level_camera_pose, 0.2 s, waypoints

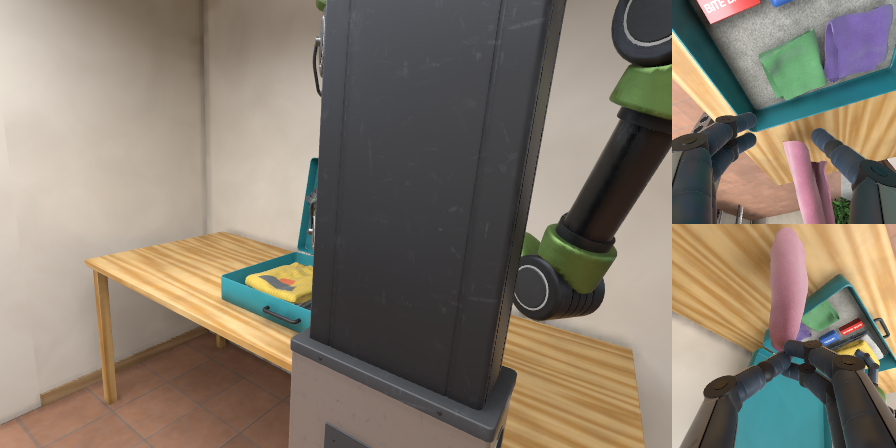R 321 236 963, -4 89 45, -96 8 -25, 0, tips 0 -2 140, 12 8 145, -12 2 143. L 90 391 1151, 28 94 -19, 83 -14 53, 56, tips 0 37 146, 12 -36 147, -12 -36 147. Base. Camera 636, 1 23 97, 100 -6 0
R580559491496589545404508475000t500500500i500500500m500500500 L523598538528594481583486553056t500500500i500500500m500500500 B500500500

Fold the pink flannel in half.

R582558490495591542408512464000t500518488i500481490m500486492 L524598536531593479582485555057i500499500m500500501
